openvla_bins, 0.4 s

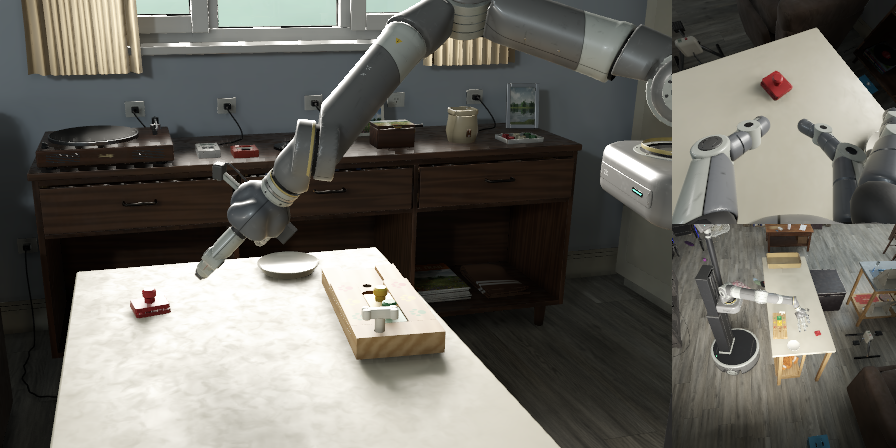R -204 61 1327, -62 62 48, 30 -37 88, 37, tips 0 -31 176, 30 124 157, 0 29 179, -30 124 157. Base. Camera 563, 0 -95 -30

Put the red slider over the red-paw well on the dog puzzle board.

72 138 135 127 163 139 62 128 128 128 128 128 128 128 128 128 128 128 128 128 128 128
